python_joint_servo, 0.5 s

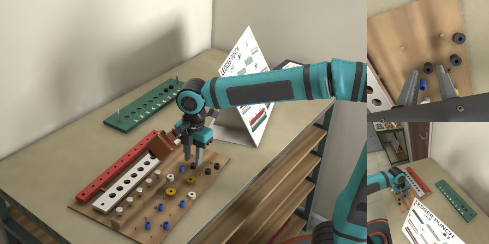R joints -21 -11 119 0 73 -73, 497 165 45, -1 0 -100, -100 -7 1, 30. Base. Camera -143 1001 878, 53 -65 -55, -78 -63 0
arm.servo_j([-0.362, -0.194, 2.072, 0.000, 1.268, -1.280])
arm.gripper.move(0.030)
base.move(0.000, 0.000, 0.000)

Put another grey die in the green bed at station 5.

arm.servo_j([-0.360, -0.189, 2.101, 0.002, 1.229, -1.282])
